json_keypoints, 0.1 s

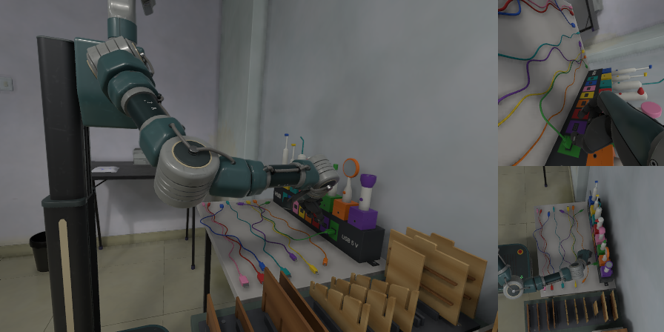R 603 -243 85, 56 6 -82, -5 100 4, 16, tips 15 25 124, 15 68 126, 7 43 73, -10 41 63, -22 39 58. Base. Camera 153 -821 355, 35 92 -17, 94 -34 6
{"arm": {"points": [535.2, -249.6, 184.3, 603.6, -260.6, 84.6, 601.8, -224.6, 85.9], "thumb": [14.6, 24.7, 124.1], "index": [15.1, 68.4, 125.6], "middle": [6.6, 43.1, 73.1], "ring": [-9.8, 41.4, 63.3], "little": [-21.6, 39.5, 58.0]}, "base": [0.0, 0.0, 0.000]}

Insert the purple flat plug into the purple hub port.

{"arm": {"points": [527.3, -215.0, 204.0, 580.1, -224.9, 95.2, 580.8, -189.2, 98.2], "thumb": [14.6, 25.0, 124.1], "index": [15.7, 68.3, 125.6], "middle": [6.6, 43.2, 74.3], "ring": [-9.8, 41.4, 64.6], "little": [-21.4, 39.4, 58.8]}}
